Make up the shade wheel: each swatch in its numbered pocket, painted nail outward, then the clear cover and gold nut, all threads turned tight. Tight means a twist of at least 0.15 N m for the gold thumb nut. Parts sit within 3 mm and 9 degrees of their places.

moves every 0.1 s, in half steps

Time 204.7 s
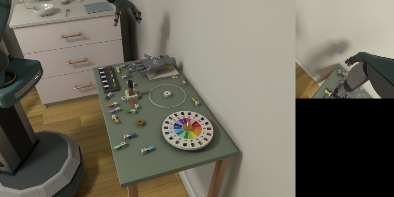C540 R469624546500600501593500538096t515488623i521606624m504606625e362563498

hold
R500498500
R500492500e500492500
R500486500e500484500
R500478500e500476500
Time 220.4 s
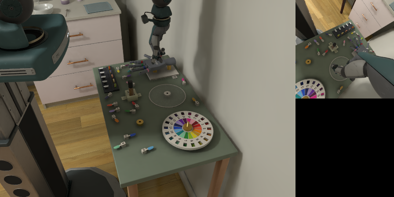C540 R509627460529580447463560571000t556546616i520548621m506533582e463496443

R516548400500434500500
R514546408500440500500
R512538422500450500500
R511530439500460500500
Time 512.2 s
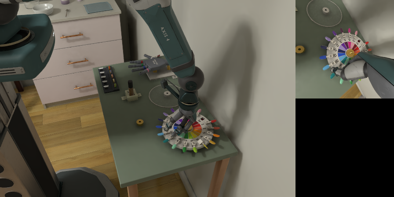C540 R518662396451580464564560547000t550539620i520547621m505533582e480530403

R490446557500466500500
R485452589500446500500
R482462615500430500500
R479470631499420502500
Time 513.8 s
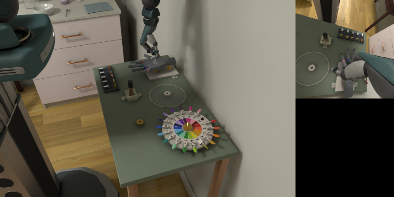C540 R505642503558580485422560520000t550539620i520547621m505533582e455518465

R483486628500428500500
R483486628501430498500
R485486627503432499500
R487486619501438498500
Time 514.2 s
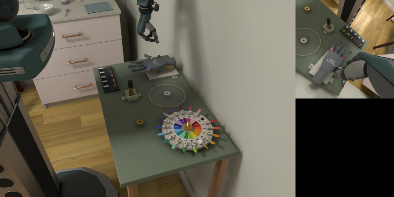C540 R502639528559580512422560484000t550539620i520547621m505533582e449526475

R488488606500446500500
R491490586500456500500
R494492567503466499500
R496494549503476499500
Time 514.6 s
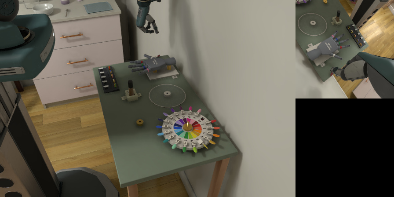C540 R500637549551580532432560457000t550539620i520547621m505533582e445538481

R498498530500484500500
R498498514500492500500
R499498506
R499500502
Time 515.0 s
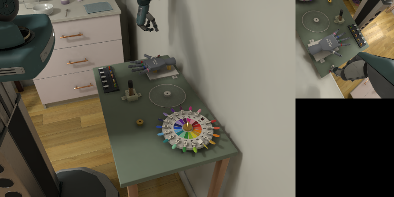C540 R499637552549580534435560454000t550539620i520547621m505533582e445543482

hold
hold
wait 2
R500506500e499504497
R500518500e501518498
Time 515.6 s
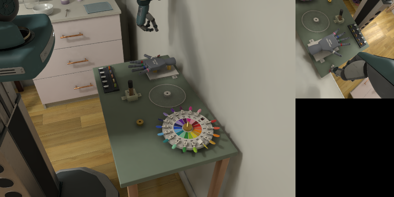C540 R499637552549580535435560454000t550539620i520547621m505533582e445543483

R500532500e500532500
R500544500e501542498
R500550500e500548500
R500548500e501546498
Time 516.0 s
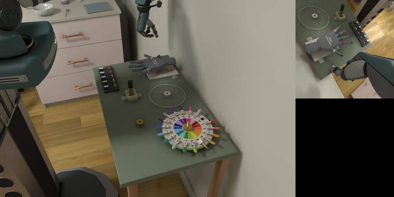C540 R499646552549580534435560454000t550539620i520547621m505533582e445552483

R502538501e499536497
R501528498e499526497
R501530498e499530497
R500538500e499538497
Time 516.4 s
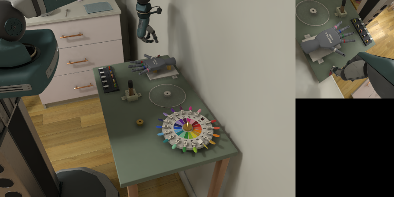C540 R499654552549580535435560454000t550539620i520547621m505533582e445559483

R500538500e498536499
R500534500e499532497
R500532500e499532497
R500530500e499530497
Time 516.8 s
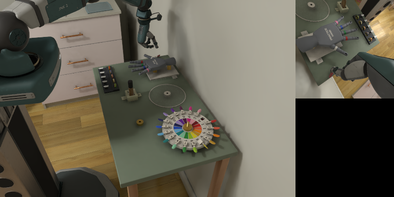C540 R499660552549580535435560454000t550539620i520547621m505533582e445567483

R500532500e499532497
R500536500e499534497
R500530500e499530497
R500528500e499528497
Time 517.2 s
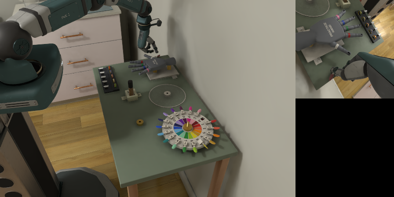C540 R499668552549580535435560454000t550539620i520547621m505533582e445574483

R500524500e499526497
R500514500e499516497
hold
hold
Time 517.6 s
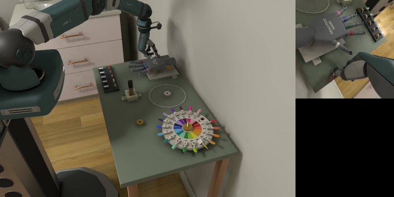C540 R499672552549580535435560454000t550539620i520547621m505533582e445578483

hold
hold
R500502500t498500501
Rt497500501
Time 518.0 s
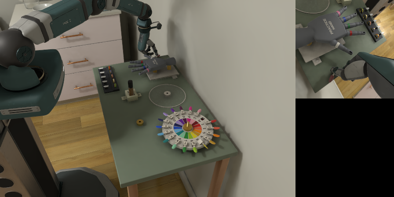C540 R499672552549580534435560454000t549539620i520547621m505533582e445578483

R501502498t497500501
hold
R500500500
hold
Rt500506498
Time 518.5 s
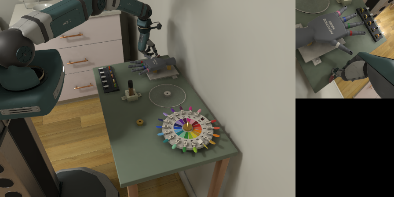C540 R499672552549580534435560454000t547539621i520547621m505533582e445578483

Rt507507495
Rt507506496
Rt506503497
Rt504501498
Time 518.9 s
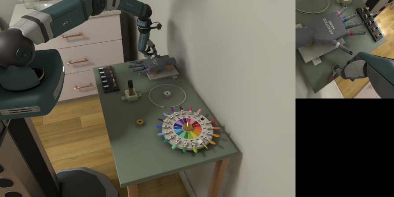C540 R499672552549580534435560454000t553545617i520547621m505533582e445578483

Rt502500499
hold
hold
hold
hold
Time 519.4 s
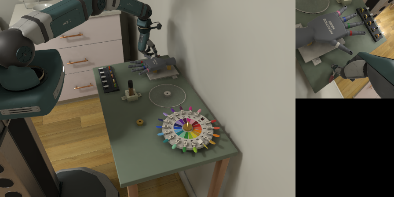C540 R499672552549580534435560454000t555545616i520547621m505533582e445578483

R503500503
R508502506501498498500t500499500
R508514506
R507524505500500500500
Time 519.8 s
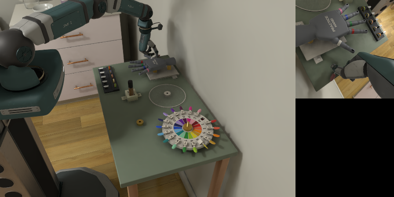C540 R500674553549580535435560454000t555545616i520547621m505533582e445581483

R506524501
R505516498
R502508495
hold
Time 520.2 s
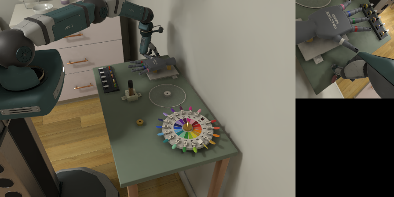C540 R501677553549580535435560454000t555544616i520547621m505533582e446586483

R501500498
hold
hold
Rt497502500
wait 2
Rt497501500
hold
Rt497501500
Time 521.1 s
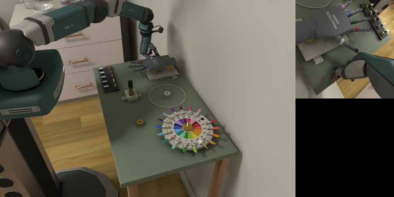C540 R501677553549580535435560454000t551546616i520547621m505533582e446585483

Rt497502500
Rt497502500
Rt497502500
Rt497502500
Rt497502500
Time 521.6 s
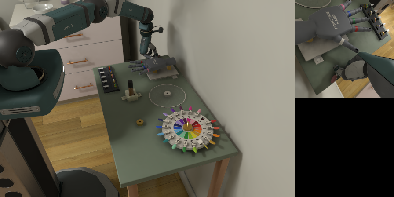C540 R501677553549580535435560454000t547548616i520547621m505533582e446585483

Rt497502500
Rt497503499
hold
R500498500
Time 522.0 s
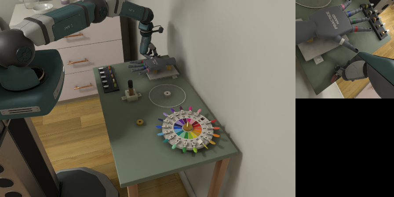C540 R501677553549580535435560454000t545551616i520547621m505533582e446585483

R500492500t499501500
R500482500
R501466498
R500452496500506500500
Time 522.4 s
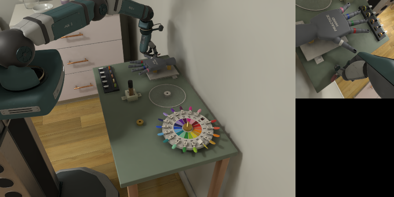C540 R501673553549580535435560454000t545551616i520548621m505533582e446582482

R497440483500520500500
R496434470500538500500
R497442453500562500500
R499458438500580500500
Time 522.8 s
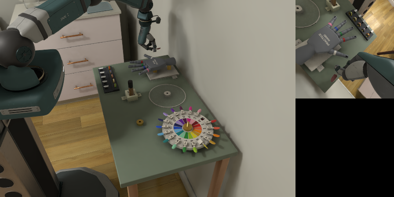C540 R501660546557580521425561473000t545551616i520548621m505533582e445566480

R503472434499592502500
R506480433499596502500
R510486432499600502500
R515490432500600500500
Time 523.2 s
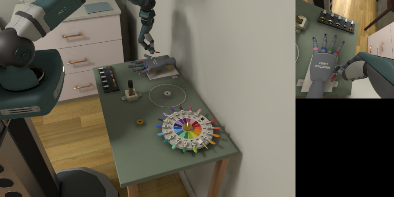C540 R502656531557580480425560528000t545551616i520548621m505533582e447556474

R517492431500602500500
R520492430499604502500
R523494429499606502500
R526496431500606500500
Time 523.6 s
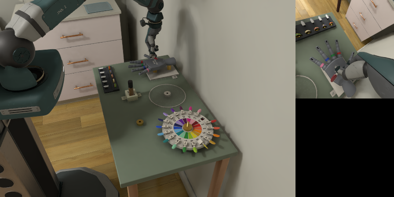C540 R505654514527580446465560572000t545551616i520548621m505533582e451551468

R527496429500608500500
R530496428500608500500
R530496426500610500500
R532498422500610500500
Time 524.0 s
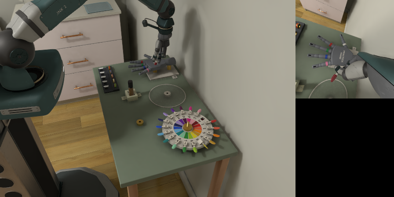C540 R509654499480580443526560575000t545551616i520548621m505533582e457547459

R532498422500610500500
R531500420500610500500
R531500420500610500500
R531500420500612500500
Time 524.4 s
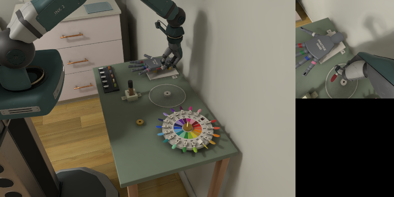C540 R515654483445580475573560533000t545551616i520548621m505533582e461543448

R531498420500612500500
R528500421500610500500
R528500421500608500500
R528502423500608500500
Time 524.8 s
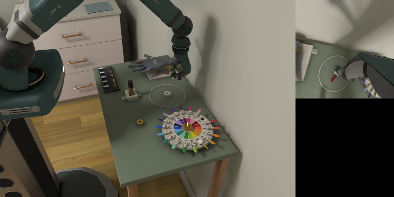C540 R521653468444580523574560469000t545551616i520548621m505533582e463538437

R528502423500606500500
R527502424500606500500
R530502428500606500500
R531504430500604500500
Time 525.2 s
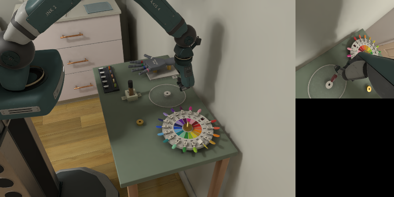C540 R528654453477580556531560426000t545551616i520548621m505533582e464536428

R530506432500602500500
R531508435500600500500
R534510438500600500500
R537512442500596500500
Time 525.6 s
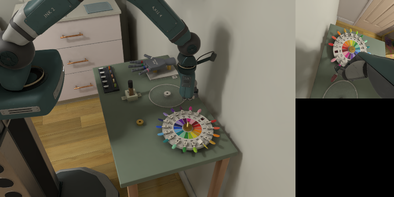C540 R535655441515580558480560423000t545551616i520548621m505533582e465537423

R536516448500588500500
R535522456500576500500
R527534468500556500500
R518544479500538500500
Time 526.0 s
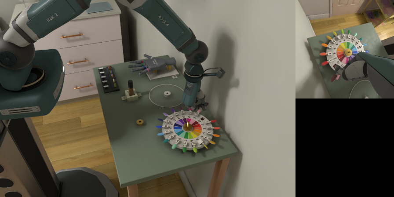C540 R544659430546580539439560448000t545551616i520548621m505533582e470542420

R511538490500520500500
R503528497
R500516500
R500508500
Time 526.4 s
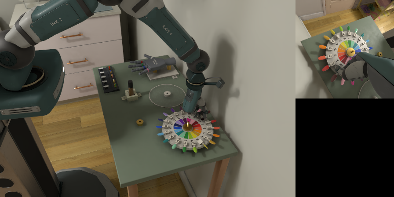C540 R546667427550580533433560456000t545551616i520548621m505533582e473547420

R500502500
hold
hold
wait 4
R502504501500498500500
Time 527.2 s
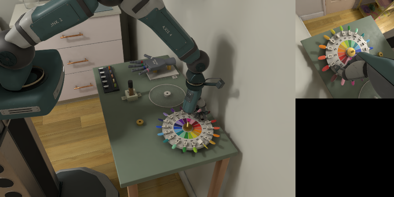C540 R546667427550580533433560456000t545551616i520548621m505533582e473547420

R503508499500496500500
R503508499500496500500
R501508498
R497506501
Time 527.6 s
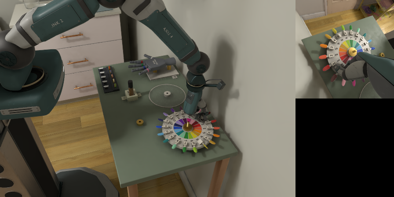C540 R546669427549580534434560454000t545551616i520548621m505533582e473549419

R497504503
R499504502
R501504498
hold
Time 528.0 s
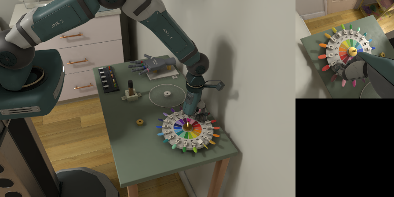C540 R546670428549580534434560454000t545551616i520548621m505533582e474549420

R500502500
R499502502
hold
hold
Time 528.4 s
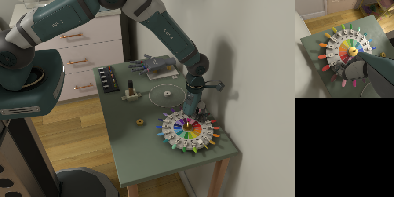C540 R546670428549580534434560454000t545551616i520548621m505533582e474549420

Rt502496501
hold
hold
Rt502496501
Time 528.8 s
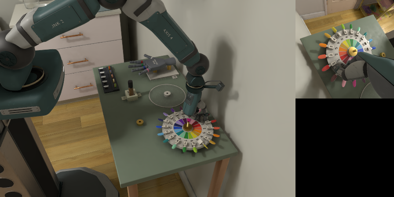C540 R546670428549580534434560454000t547548616i520547621m505533582e474549420

Rt502496501
hold
hold
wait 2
R500490500t498495503
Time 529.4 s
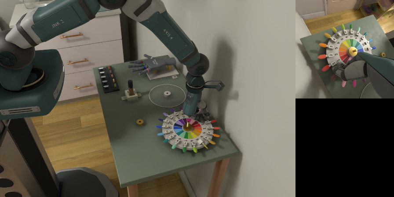C540 R546670428549580534434560454000t549544618i520547621m505533582e474549420

R500480500t498495504
R499468497500496500500t498496503
R496460494500490500500
R490462487500474500500
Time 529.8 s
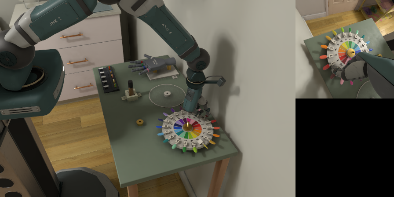C540 R546665427549580535435560453000t547539621i520547621m505533582e471545419

R484472477500454500500
R481482470500438500500
R481488468500426500500
R484492467500420500500
